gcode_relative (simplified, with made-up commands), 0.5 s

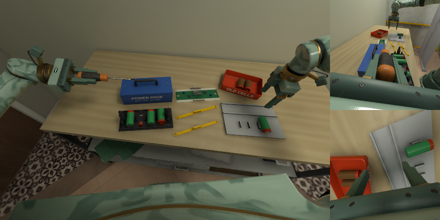R 443 -469 90, 1 0 -100, -96 29 -1, 79. L 520 226 190, 1 -98 -19, -99 2 -17, 29. Base. Camera 143 -6 521, 54 -5 -84, -9 -100 0

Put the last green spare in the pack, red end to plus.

T1 G91 G1 X-86.8 Y8.7 Z14.0 A-0.2 B0.0 C7.8 S78.5
T2 G91 G1 X-81.9 Y23.2 Z16.6 A32.7 B-25.4 C-23.4 S0.0
